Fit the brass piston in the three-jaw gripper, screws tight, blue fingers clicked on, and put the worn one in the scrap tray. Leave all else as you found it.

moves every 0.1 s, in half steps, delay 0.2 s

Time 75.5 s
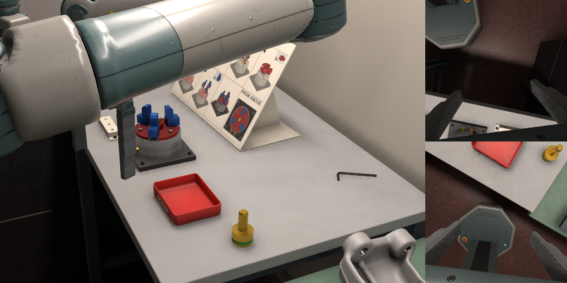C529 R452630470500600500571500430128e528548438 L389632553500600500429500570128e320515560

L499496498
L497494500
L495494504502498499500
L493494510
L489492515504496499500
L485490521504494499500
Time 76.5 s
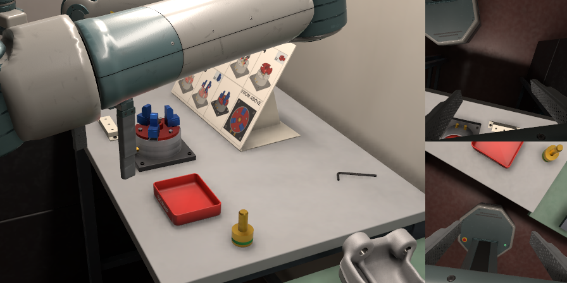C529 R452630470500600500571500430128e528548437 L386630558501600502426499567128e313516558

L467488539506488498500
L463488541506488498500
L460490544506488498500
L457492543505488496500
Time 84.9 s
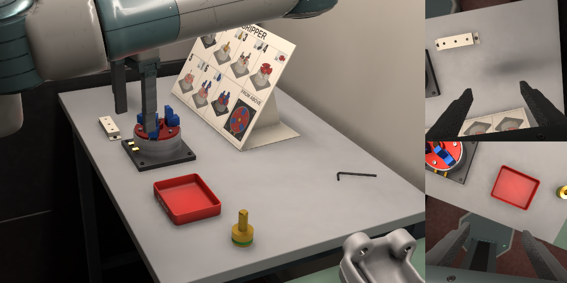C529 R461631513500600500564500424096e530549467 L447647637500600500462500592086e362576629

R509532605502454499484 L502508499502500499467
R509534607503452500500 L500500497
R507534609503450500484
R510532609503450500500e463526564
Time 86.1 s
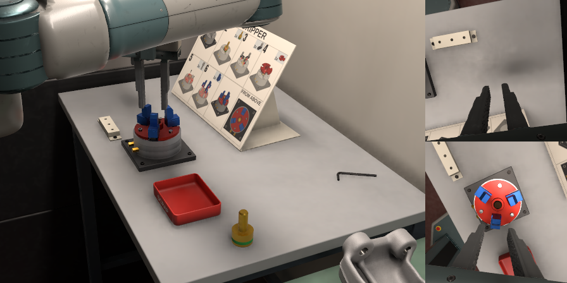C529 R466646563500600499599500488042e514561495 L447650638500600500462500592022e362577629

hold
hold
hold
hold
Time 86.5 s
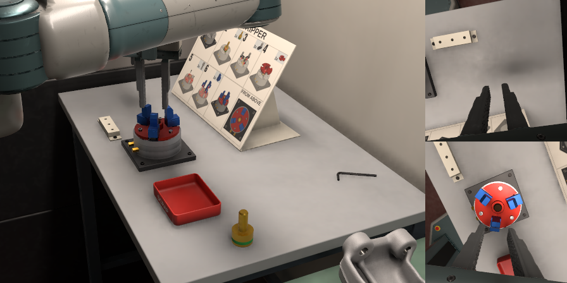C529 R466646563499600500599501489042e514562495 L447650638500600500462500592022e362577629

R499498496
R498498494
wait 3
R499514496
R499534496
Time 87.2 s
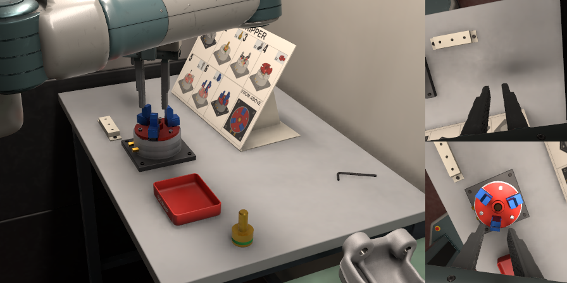C529 R466646563500600500599500489042e514562495 L447650638500600500462500592022e362577629

R498562494
R498578494500498497500
R498570494
R496548495
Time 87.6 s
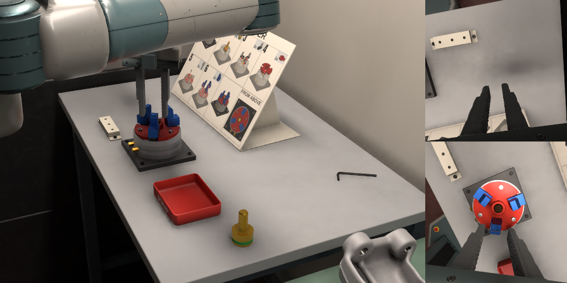C529 R466656562500600500599500489042e514567495 L447650638500600500462500592022e362577629

R498524497
hold
hold
hold
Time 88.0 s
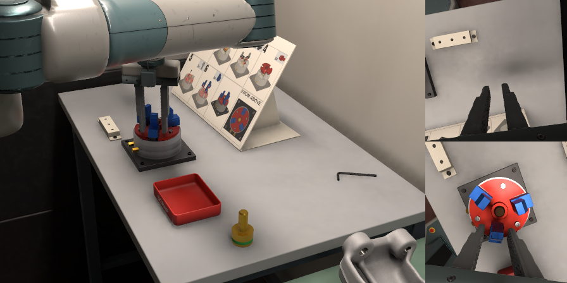C529 R465662562501600500599499490042e513572496 L447650638500600500462500592022e362577629

R500498497500500500460
R500498497500500500460
R500498497500500500466
hold
hold
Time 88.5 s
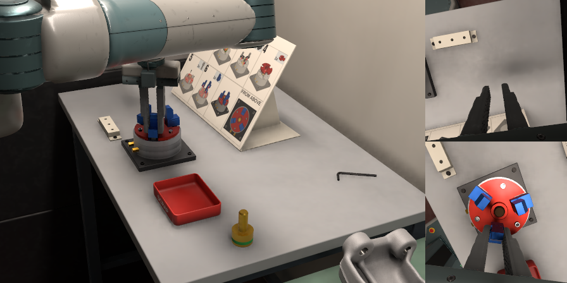C529 R465662562501600500599499490022e513572496 L447650638500600500462500592022e362577629

hold
R498482497
R498464497
R499432498
R501414494
R503422488
R508446477
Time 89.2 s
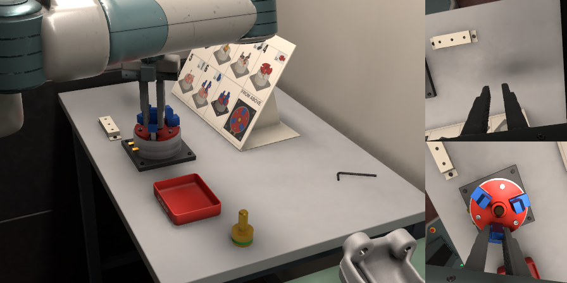C529 R465655562501600500599499489022e514566495 L448650638500600500462500592022e362577629

R515498462
R519542451
R524578441
R527592438
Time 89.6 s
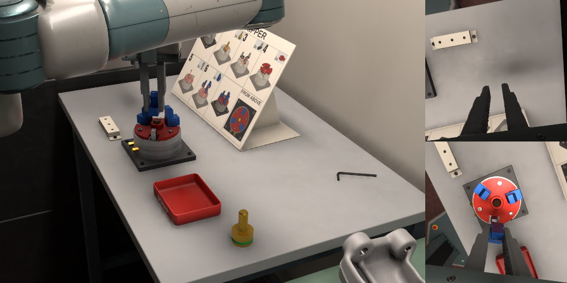C529 R467649558501600500599499490022e517564491 L447650638500600500462500592022e362577629

R527598438
R522600442
R518594453
R513582466e503548480
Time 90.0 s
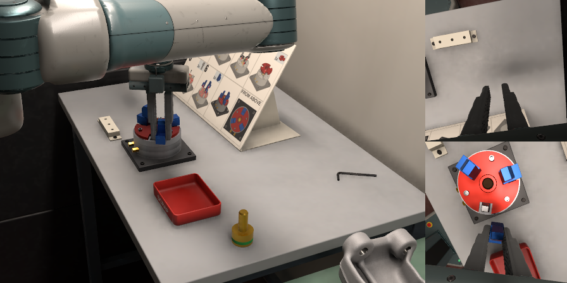C529 R471663549501600500599499489022e521571485 L448650638500600500462500592022e362577629

R506560481
R503536490
R500516497
R499506498500500500519
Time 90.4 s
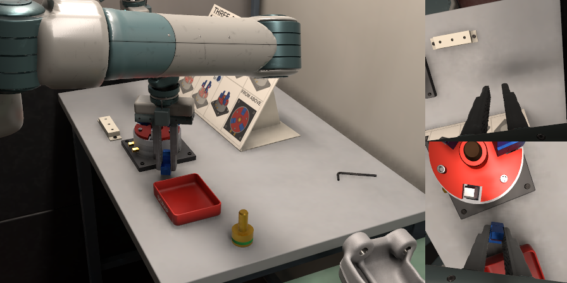C529 R474679543501600500599499490022e522581480 L448650638500600500462500592022e362577629

hold
hold
hold
hold
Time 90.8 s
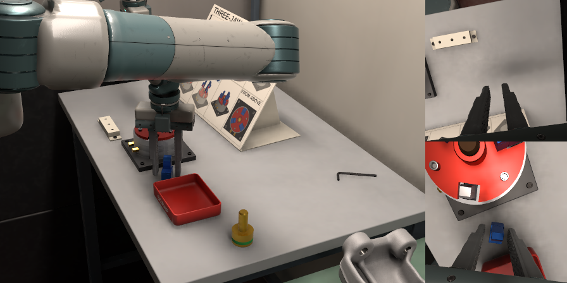C529 R474681543500600500599499489041e522582480 L447650638500600500462500592022e362577629

hold
R500482497
R500462497
R500432503500504500500
R500410510501512502500
R501400532501530502500
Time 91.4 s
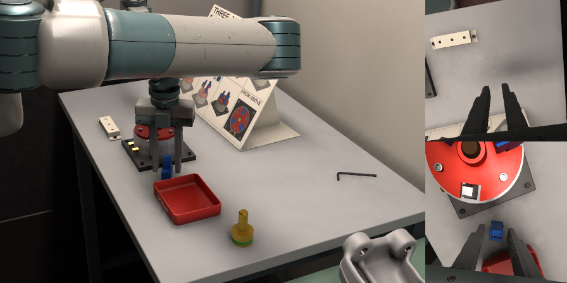C529 R474675543501600500599499489041e523578480 L448650638500600500462500592022e362577629

R502402553500550500500
R502410575500568500500
R503416589500580500500
R504418594500588500500
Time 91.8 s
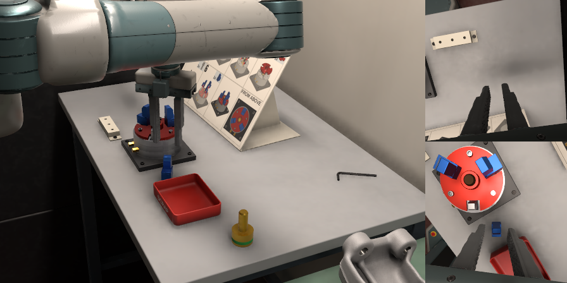C529 R474660549500600500595500469041e523571482 L447650637500600500462500592022e362577629

R504422594500588500500
R504438586500580500500
R502464575502570499500
R502510550502550499500
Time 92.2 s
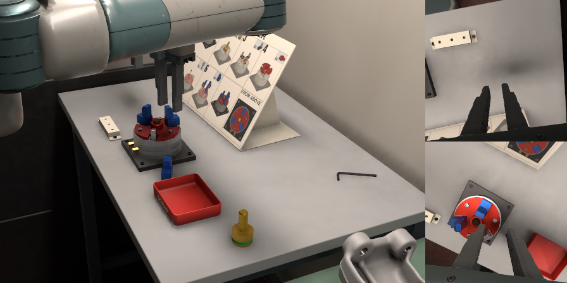C529 R475646567500600499566499425041e516564492 L447650638500600500462500592022e362577629

R500556530502530499500
R501586512
R501592502
R500572497
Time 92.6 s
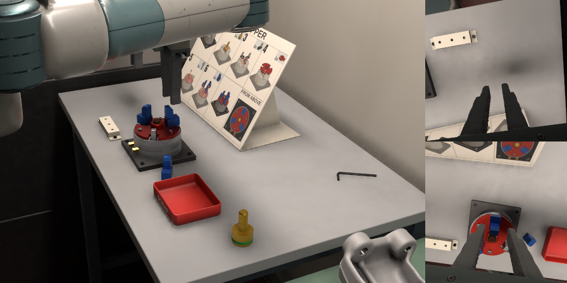C529 R475649576500600499542499409041e510565499 L447650638500600500462500592022e362577629

R499548496
R498522497503500500500
R498506497503500500460
R500500497502500499460
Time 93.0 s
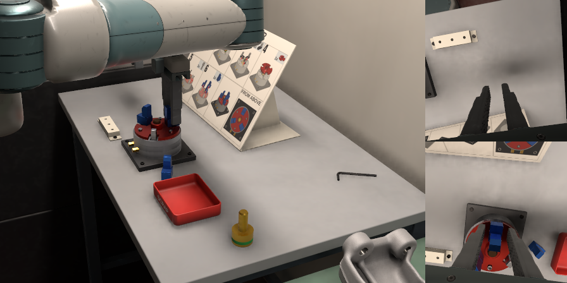C529 R476662576500600499541499409041e508574500 L448650638500600500462500592022e362577629

R500498497500500500476
hold
hold
hold
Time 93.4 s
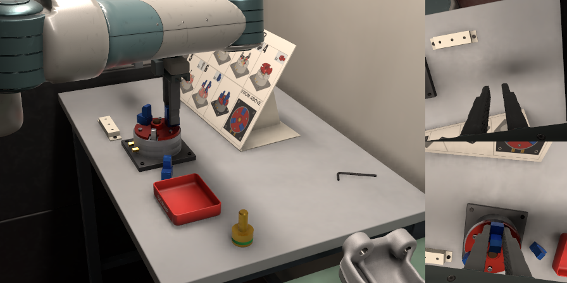C529 R476662576500600500541500409022e508574500 L447650638500600500462500592022e362577629

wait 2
R500484497
R500466497
R500434497e504458502
R499416496e506446501
R506420498
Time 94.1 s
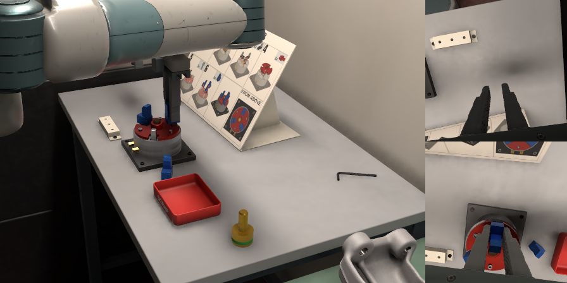C529 R476657576500600500541500409022e509571500 L448650638500600500462500592022e362577629

R514444499
R531494502
R544540503
R555576504
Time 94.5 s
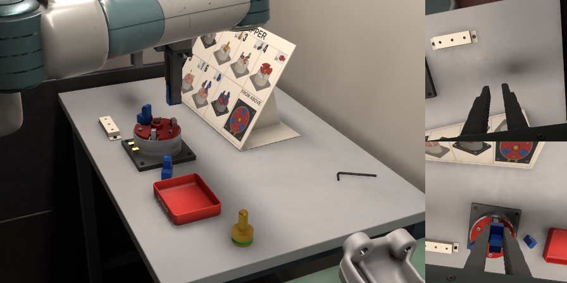C529 R478647577500600500541500409022e510564499 L447650638500600500462500592022e362577629

R558592505
R555600504
R550600504
R536594501
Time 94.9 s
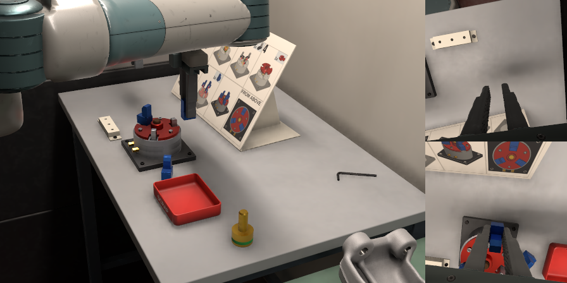C529 R488663578499600499541499409022e510574498 L448650638500600500462500592022e362577629

R523582501
R512560499
R505536496
R500516497
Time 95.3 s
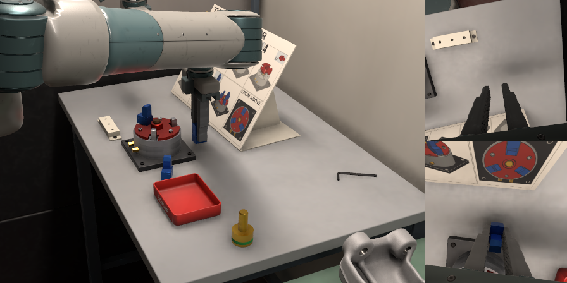C529 R493678579500600499541500409022e507584499 L447650638500600500462500592022e362577629

R498504497502500499519
hold
hold
R500498497
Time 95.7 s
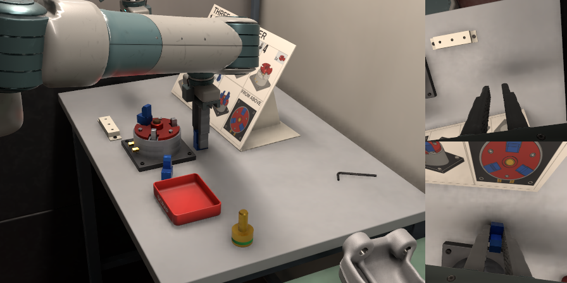C529 R493680579500600500541500409037e507585499 L447650638500600500462500592022e362577629

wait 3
R499480496
R498460497500502500500
R489428498500508500500
R476410498500520500500
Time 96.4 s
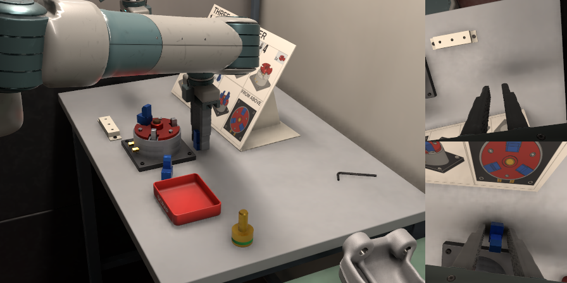C529 R493679579500600500541500409041e508584498 L447650638500600500462500592022e362577629

R450402496500542500500
R422408495500564500500
R402414495498582501500
R392420494498590501500
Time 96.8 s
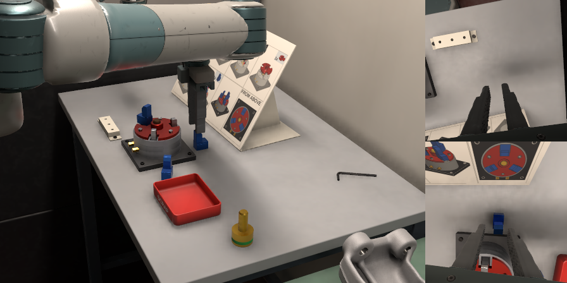C529 R488664579500600500525500403041e509574499 L448650638500600500462500592022e362577629

R392424494498592501500
R394436493500588500500
R412470495500574500500
R434510494500556500500
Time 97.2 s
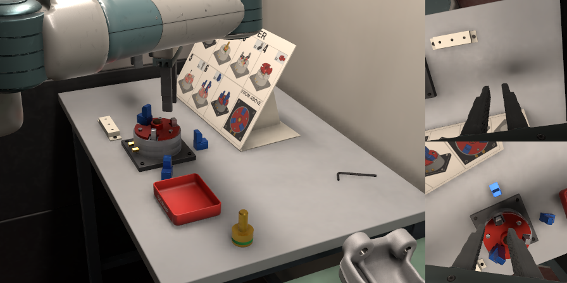C529 R469650578501600500471500404041e506567504 L447650638500600500462500592022e362577629

R462554495500534503500
R482578496501516502500
R496574498
R500550497
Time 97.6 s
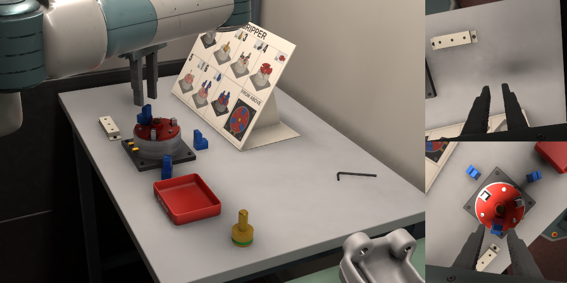C529 R458653578500600500442500418041e502571507 L447650638500600500462500592022e363577629

R500524497
R498508497500500500460
R498502497500500500460
R499498496500500500463
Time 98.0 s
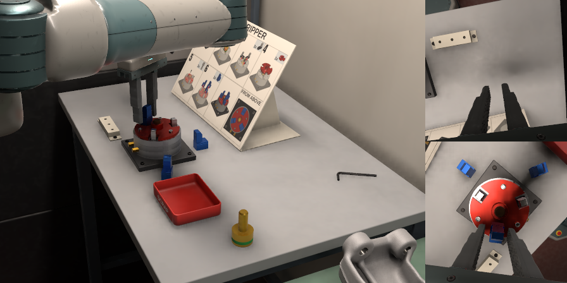C529 R458662578500600500441500419041e501575507 L448650638500600500462500592022e362577629

hold
hold
hold
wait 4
R500482497
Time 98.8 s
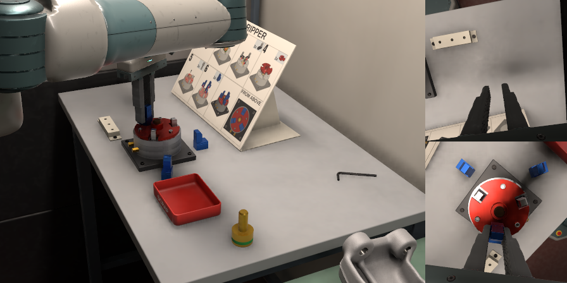C529 R458662578500600500441500419022e501575507 L447650638500600500462500592022e362577629

R500464497
R499434496
R499418488
R502428472
R504454450
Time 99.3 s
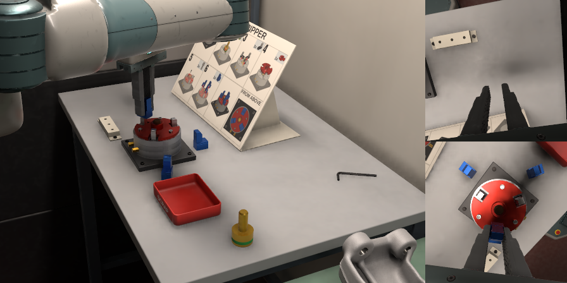C529 R458655578500600500441500419022e502572507 L448650638500600500462500592022e362577629

R504496423e541492461
R505528405e546510451
R506548392e549522445
R505556388
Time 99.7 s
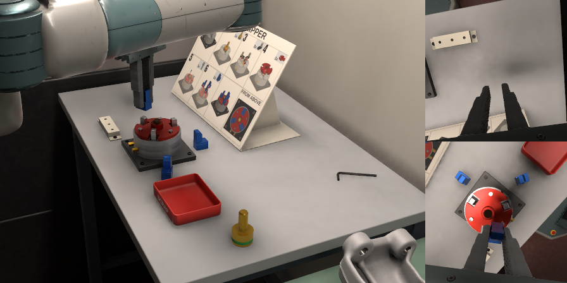C529 R459650566501600501441501419022e510566500 L447650638500600500462500592022e362576629

R505556388
R503560392
R502566404
R502576422
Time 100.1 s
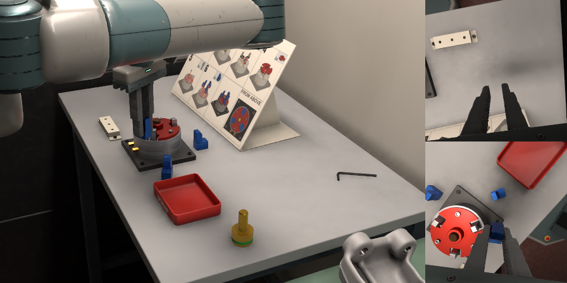C529 R460661547500600501441501419022e518572489 L447650638500600500462500592022e362577629

R501582447
R502580472
R499562488
R499540496
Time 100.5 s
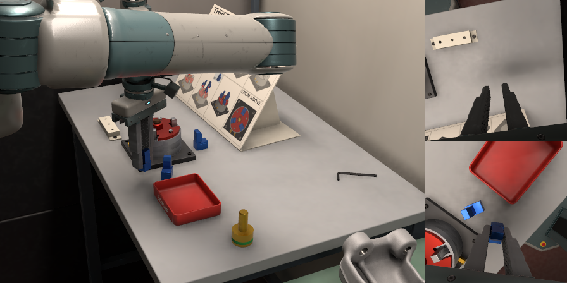C529 R461675537500600500441500419022e520582483 L448650637500600500462500592022e362577629

R499518498
R500506497500500500519
hold
hold
